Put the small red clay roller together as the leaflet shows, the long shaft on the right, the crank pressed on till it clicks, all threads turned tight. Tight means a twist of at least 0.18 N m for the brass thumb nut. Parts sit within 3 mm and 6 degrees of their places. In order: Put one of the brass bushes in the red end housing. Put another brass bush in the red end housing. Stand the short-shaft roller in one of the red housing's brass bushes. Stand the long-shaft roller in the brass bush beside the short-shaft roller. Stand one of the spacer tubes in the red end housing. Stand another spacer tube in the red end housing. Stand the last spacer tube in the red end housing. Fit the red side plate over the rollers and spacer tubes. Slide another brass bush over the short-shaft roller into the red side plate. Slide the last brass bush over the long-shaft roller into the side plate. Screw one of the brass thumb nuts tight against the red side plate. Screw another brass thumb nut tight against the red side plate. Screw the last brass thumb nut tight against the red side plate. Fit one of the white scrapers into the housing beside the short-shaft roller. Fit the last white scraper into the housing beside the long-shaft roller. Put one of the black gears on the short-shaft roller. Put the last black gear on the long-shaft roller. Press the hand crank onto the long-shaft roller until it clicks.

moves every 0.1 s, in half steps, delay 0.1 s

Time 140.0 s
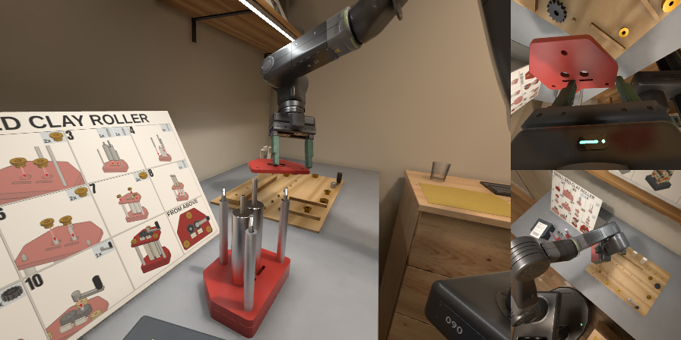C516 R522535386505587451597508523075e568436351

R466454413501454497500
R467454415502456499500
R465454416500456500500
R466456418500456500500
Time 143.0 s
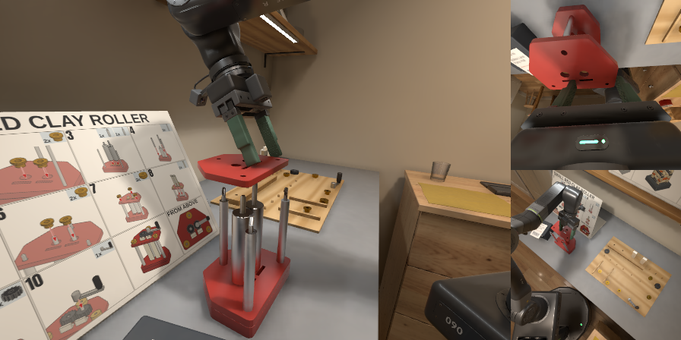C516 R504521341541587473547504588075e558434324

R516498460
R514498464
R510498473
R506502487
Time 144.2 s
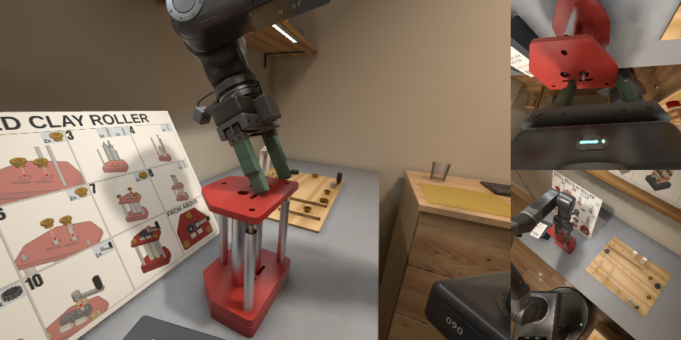C516 R507529333542587473548504588075e560433320

hold
hold
R502504499
R502512499
R502514499
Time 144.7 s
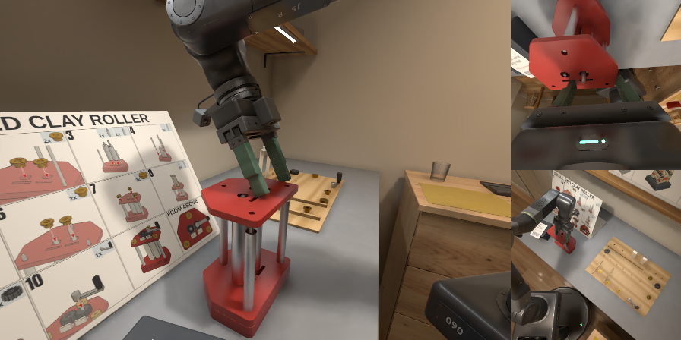C516 R507530333541587473548504588075e559433320

R502514499500500500510
R502508499501500502505
R502502499
hold
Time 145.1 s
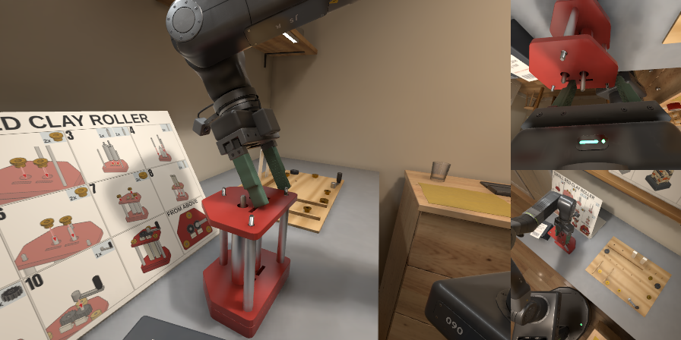C516 R507533332542587473548504588075e558434320

hold
hold
hold
hold
R503486498
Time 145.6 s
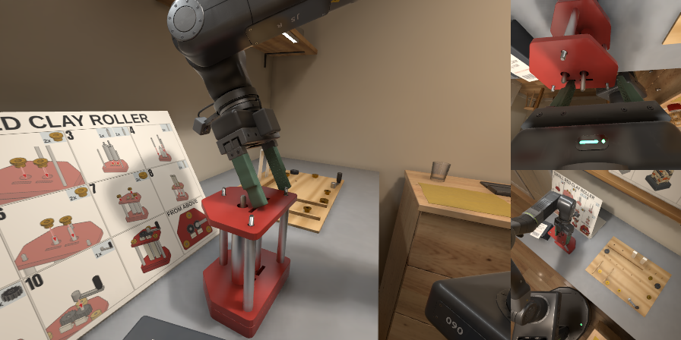C516 R507533333541587474548504588080e558434320

R504474500500502500500
R514466508502506503500
R524466518505510509500
R540476537509522511500
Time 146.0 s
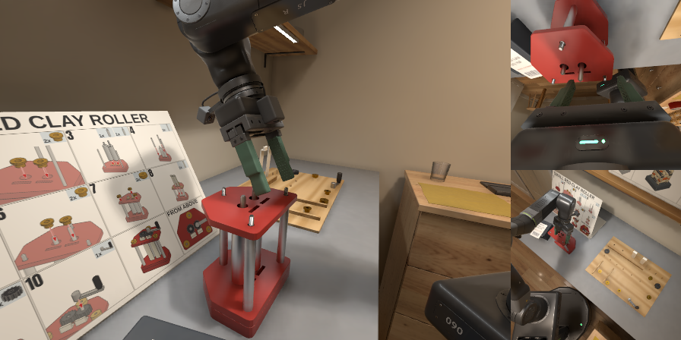C516 R509528334539588473550504586080e561432320

R546494556510534513460
R546516575512542514460
R542530589514548513460
R541538594516552512500
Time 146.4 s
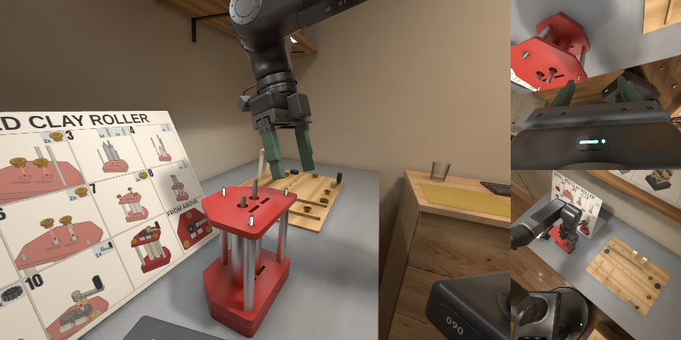C516 R518529347523593472571504570080e573426324

R539544595519552510460
R539546595520550507477
R538548598519552505500
R538548598519552505500
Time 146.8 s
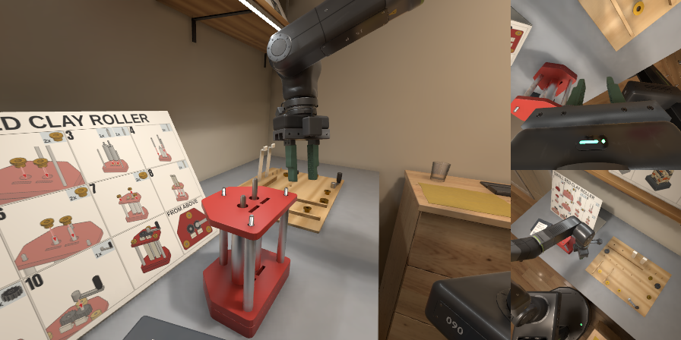C516 R526538368507597478592502539040e578426330

R540550597521552504500
R541554594523550500500
R538558589522546499500
R528560565518534499500
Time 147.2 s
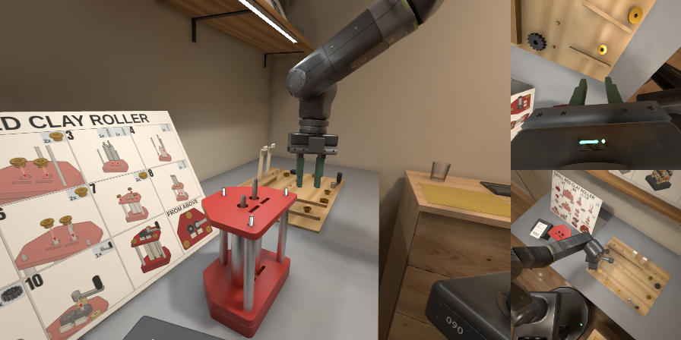C516 R534550389500600492600501502034e577428339

R518556538513520499500
R507540517508508498500
R502524503
R500508500
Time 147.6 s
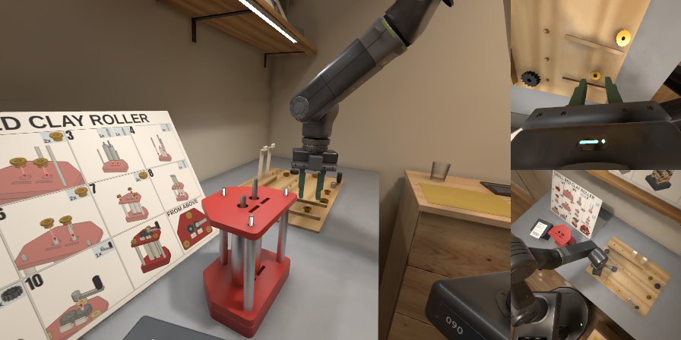C516 R537560397500600499599500488034e573432346

hold
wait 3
R499500498
hold
hold
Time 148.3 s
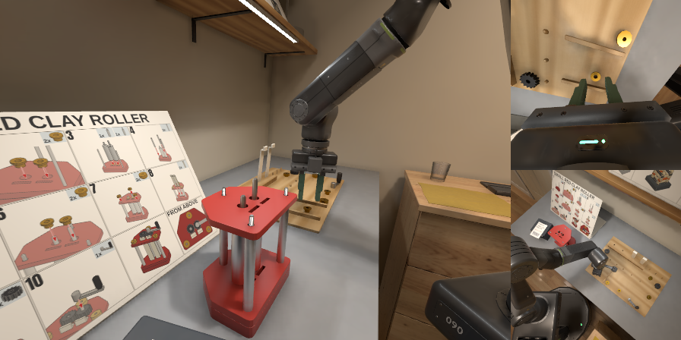C516 R537561397500600499599500489034e572433347

hold
R501506497503500501500
R501512497
R501522497
R502526499
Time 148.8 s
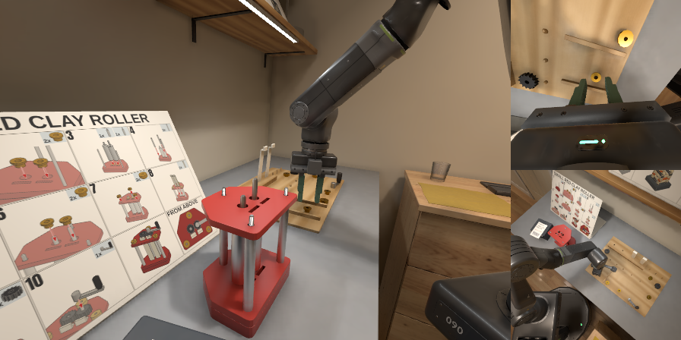C516 R537562397500600501599500489034e571433347

R502524499
R502516499500502500466
R502508499
hold
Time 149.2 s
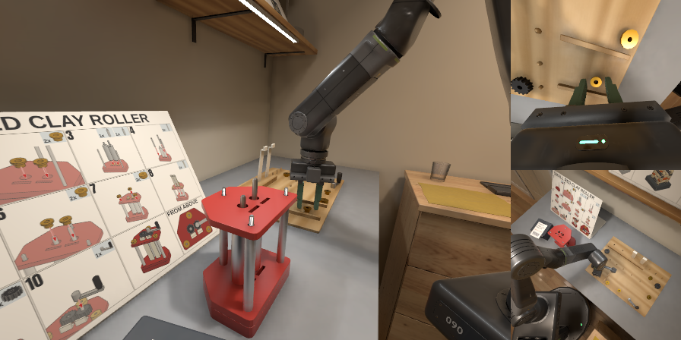C516 R537567397500600500599500488034e568435349

R501500497
hold
hold
hold
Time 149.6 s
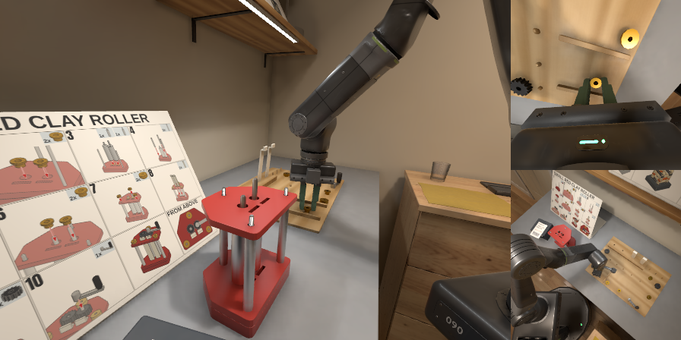C516 R537568397500600500599500488020e568435350

hold
R502486499
R501472497
R494450485500498500500
R484434468500496500500
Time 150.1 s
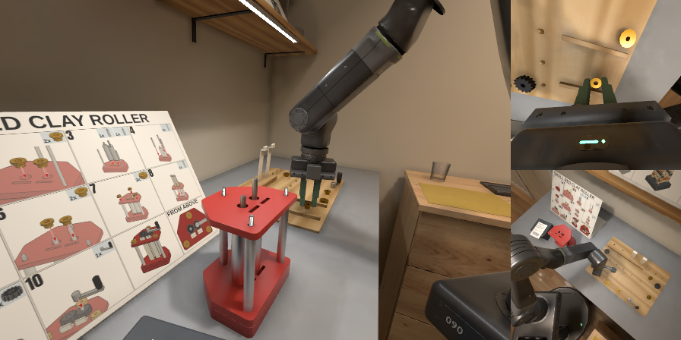C516 R537564397500600500599500488020e570434348

R469428442500492500500
R456430419500488500500
R448432405500486500500
R446436402500488500500
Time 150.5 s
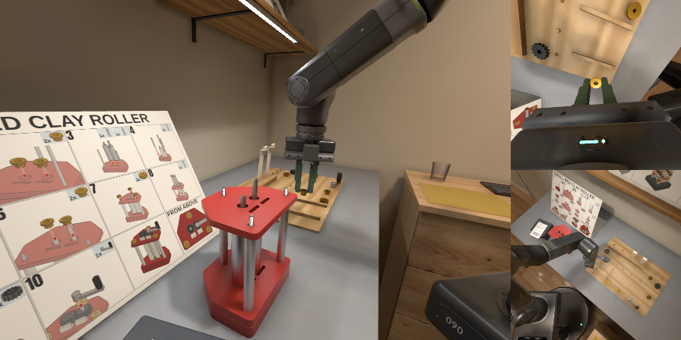C516 R529549383500600501600500495020e576428336

R445438400498488501500
R445438400497486499500
R445438400497486499500
R442440400498486501500
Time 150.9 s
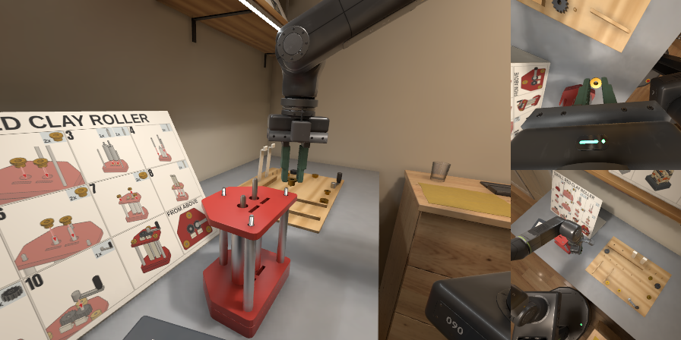C516 R517536362500600501600500505020e581423324

R442440400498486501500
R444442399500486500500
R445450400500488500500
R446462406498488501500
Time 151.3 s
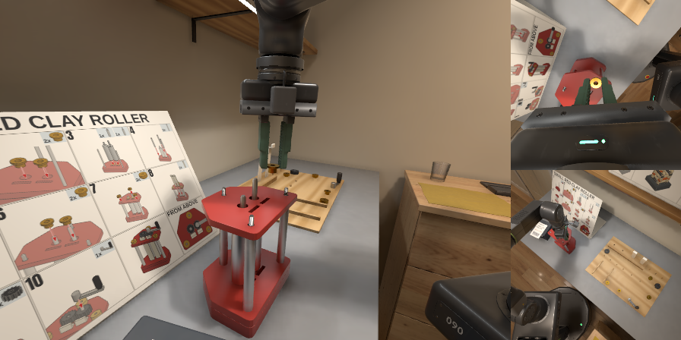C516 R505523340500600501599500515020e584422316

R455482422498490501500
R465502439498492501500
R479520464
R490528483498498501500
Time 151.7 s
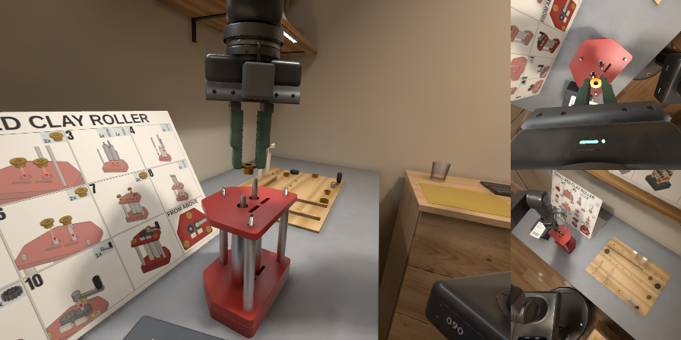C516 R496521325500600501598500521020e580423311

R499526494
R502518499
R503508501
hold
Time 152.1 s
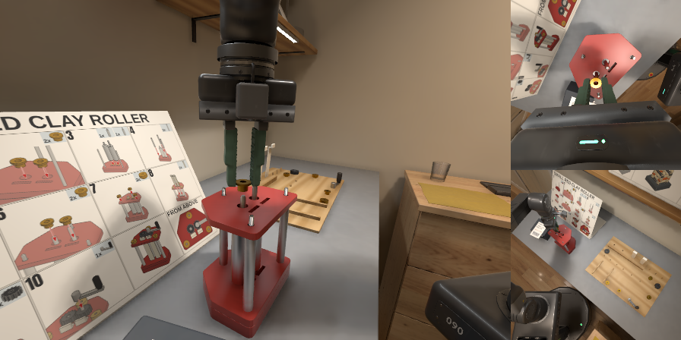C516 R495526324500600500598500522020e577424310

hold
hold
hold
hold
R503498501
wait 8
R503500501
R503502501502498499500
R503508501
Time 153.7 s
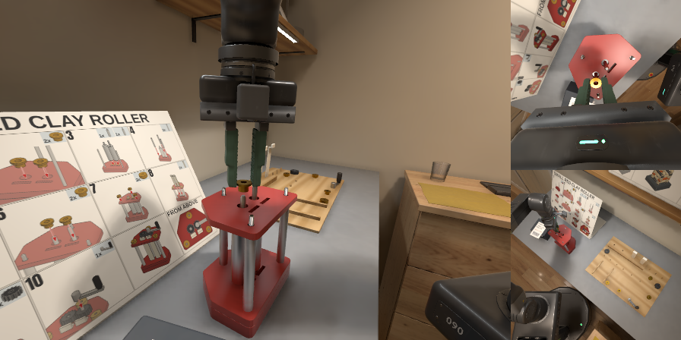C516 R495526324500600500598500522020e577424310

R500514500
R501518502
R501520502
R503516501
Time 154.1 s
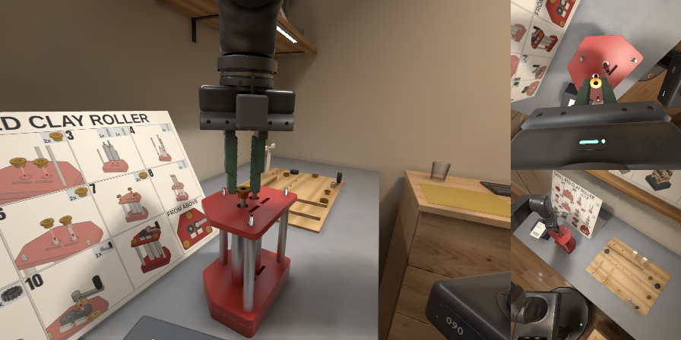C516 R495529324500600501597500523020e575425310

R502512499
R502508499
R502506499
R503502501
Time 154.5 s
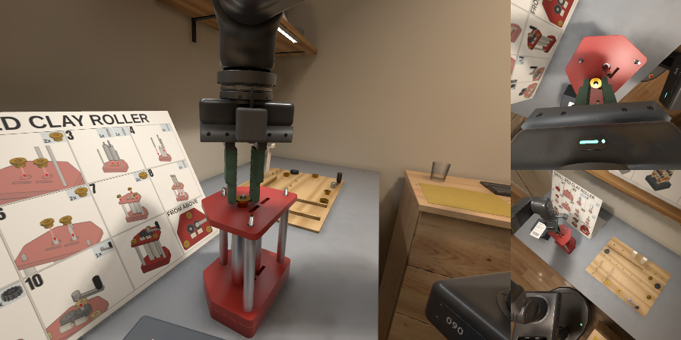C516 R495532324500600501597500523020e574425310

R503500501
hold
hold
R502502499
R502504499500500500510
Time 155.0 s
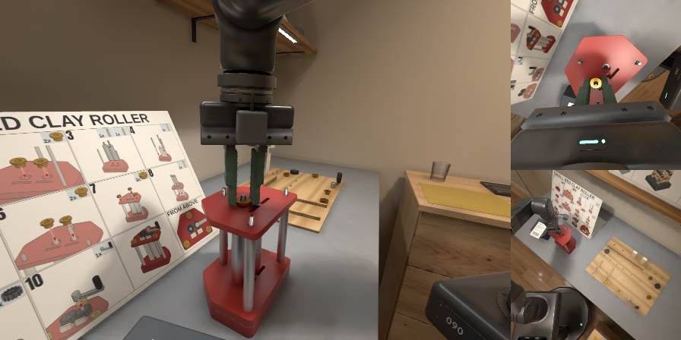C516 R495533324500600501597500523020e573426310

R502504499500500500508
hold
hold
hold
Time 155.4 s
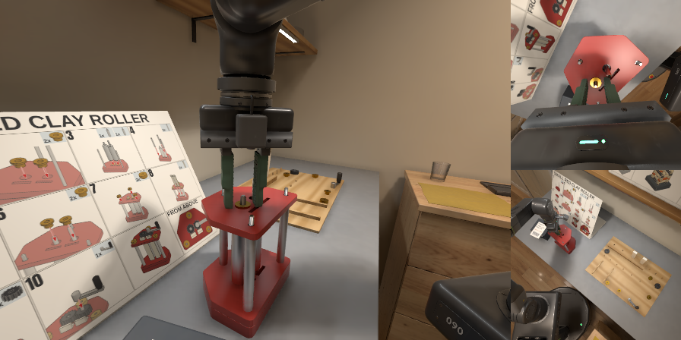C516 R495533324500600501597500523028e573426310

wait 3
R503486501
R505472501500502500500
R517456506500506500500
R530450515500510500500
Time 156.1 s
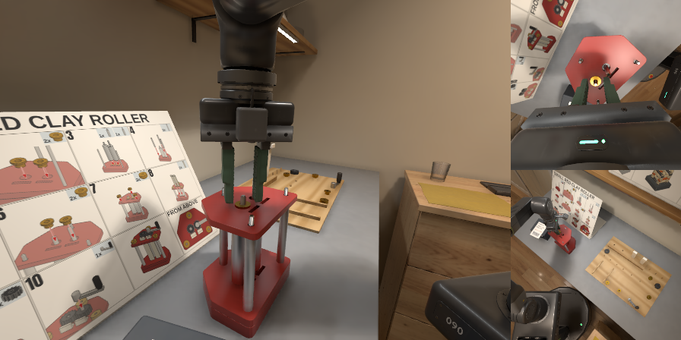C516 R496531325500600501598500522028e574425310

R543458535500514500500
R551476556500520500500
R557496583500526500500
R564514602500530500505
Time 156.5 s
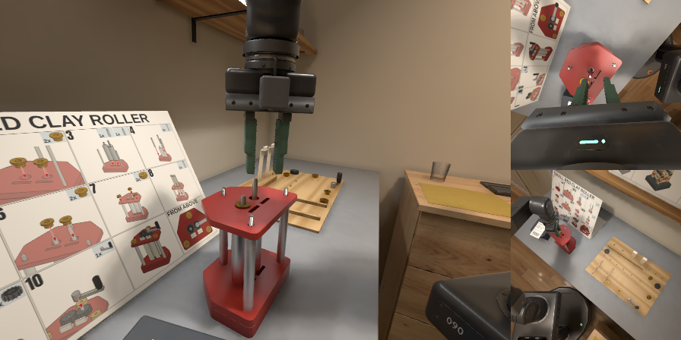C516 R504522332500600501599500512028e584422313

R566526610500532500500
R565532613500530500500
R565534613500530500500
R565536613502530499500
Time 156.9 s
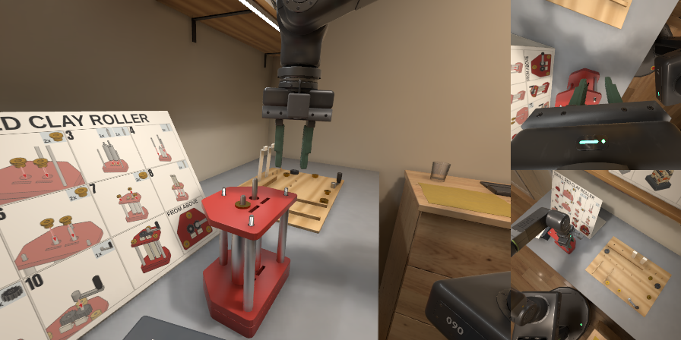C516 R517527355500600500599500489033e588421319

R565536613502530499500
R565536613502530499500
R565536613502532499500
R566536610502532499500
